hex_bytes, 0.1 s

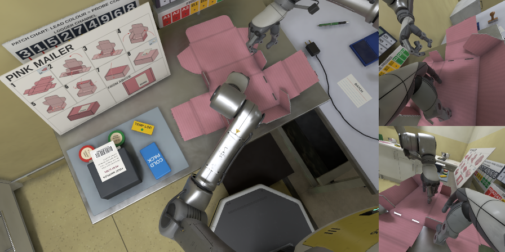R 240 899 523, 6 94 -34, -93 -7 -35, 20, tips 16 26 122, 17 76 124, 7 47 80, -11 43 71. L 158 958 382, 0 100 0, -40 0 -92, 46, tips 12 -8 133, 16 -94 135, 7 -47 80, -11 -43 71. Base. Camera 975, 0 96 28, 100 0 0

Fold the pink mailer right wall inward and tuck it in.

7DA801853800800800D668018287FF8087E0800800800800800800800800800800800800800B388008008007FA80C803800800800800800800800800800
